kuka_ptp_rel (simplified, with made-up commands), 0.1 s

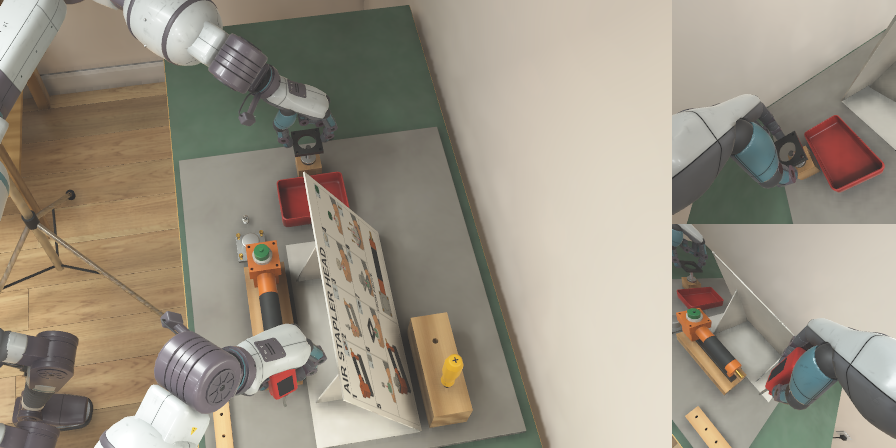R joints 134 50 -70 109 86 -79 29, 732 -126 271, 0 1 -100, 84 54 1, 35, tips 22 29 153, 29 85 154, 5 85 154. L joints -19 106 61 114 70 -67 56, 738 424 132, 2 -1 -100, -98 -22 -1, 34, tips 21 -21 153, 21 -95 154, 9 -56 79. Torso joints 274. Base. Camera 816 -545 1465, -1 50 -87, 100 4 2

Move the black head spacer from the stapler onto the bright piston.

R: GRIP(20.9)
L: PTP_REL {A1 -0.61, A2 -0.09, A3 -0.66, A4 0.26, A5 -0.99, A6 0.88, A7 0.73}
L: GRIP(18.9)
